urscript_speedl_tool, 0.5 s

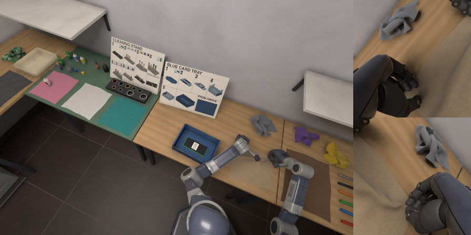R 637 991 291, -1 100 -1, 6 1 100, 0, tips 17 45 119, 21 59 123, 4 61 123, -12 61 121, -27 63 109. L 454 989 367, -1 100 0, -69 0 -73, 14, tips 15 -34 124, 21 -62 125, 4 -64 125, -13 -64 122, -27 -66 109. Base. Camera 1004, 4 86 50, 100 -5 0

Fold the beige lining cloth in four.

speedl(in_tool([0.000, 0.001, -0.001, 0.00, 0.00, 0.00]), a=5) # right
rq_move(242) # right
set_thumb([-0.002, -0.022, 0.010]) # right
set_index([0.001, 0.010, 0.006]) # right
set_middle([0.000, 0.000, 0.002]) # right
set_ring([0.000, -0.005, 0.000]) # right
set_little([-0.002, -0.006, 0.000]) # right
speedl(in_tool([0.000, -0.001, -0.001, 0.00, 0.00, 0.00]), a=5) # left
rq_move(236) # left
set_thumb([0.001, -0.001, -0.001]) # left
set_index([0.000, 0.000, -0.001]) # left
set_middle([0.000, 0.001, -0.001]) # left
set_ring([0.000, 0.000, 0.000]) # left
set_little([-0.001, 0.000, 0.000]) # left
set_base([0.000, 0.000, 0.000])
